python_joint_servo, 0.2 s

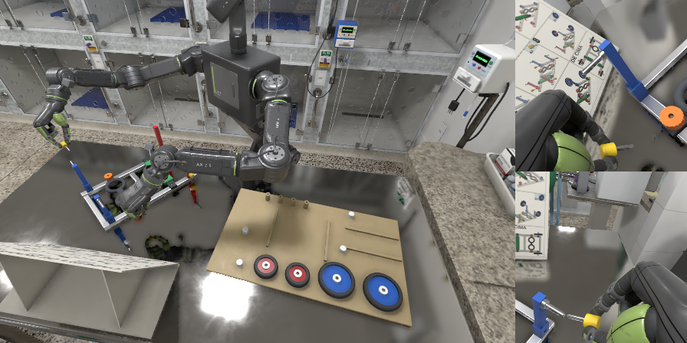R joints 73 34 -46 68 72 -68 21, 668 -192 174, 2 40 -91, 98 15 9, 3, tips 18 33 124, 19 57 126, 7 45 63, -10 43 56, -22 42 51. L joints 76 44 -75 93 55 -60 41, 606 176 75, 8 -6 -100, -97 21 -9, 3, tips 15 -33 124, 16 -57 125, 7 -45 63, -10 -43 56, -22 -42 51. Torso joints 436. Base. Camera 698 782 725, -51 -51 -69, -71 70 1
right.servo_j([1.273, 0.599, -0.811, 1.188, 1.250, -1.179, 0.358])
right.gripper.move(0.003)
right.move_thumb(0.018, 0.033, 0.124)
right.move_index(0.019, 0.057, 0.126)
right.move_middle(0.007, 0.045, 0.063)
right.move_ring(-0.010, 0.043, 0.056)
right.move_little(-0.022, 0.042, 0.051)
left.servo_j([1.320, 0.765, -1.317, 1.618, 0.966, -1.043, 0.721])
left.gripper.move(0.003)
left.move_thumb(0.015, -0.033, 0.124)
left.move_index(0.016, -0.057, 0.125)
left.move_middle(0.007, -0.045, 0.063)
left.move_ring(-0.010, -0.043, 0.056)
left.move_little(-0.022, -0.042, 0.051)
torso.move(0.436)
base.move(0.000, 0.000, 0.000)

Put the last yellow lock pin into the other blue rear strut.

right.servo_j([1.219, 0.599, -0.779, 1.152, 1.290, -1.137, 0.340])
right.gripper.move(0.000)
right.move_thumb(0.019, 0.051, 0.118)
right.move_index(0.020, 0.037, 0.117)
left.servo_j([1.277, 0.752, -1.269, 1.505, 1.081, -0.949, 0.680])
left.gripper.move(0.000)
left.move_thumb(0.018, -0.052, 0.118)
left.move_index(0.019, -0.037, 0.117)
left.move_ring(-0.011, -0.043, 0.056)
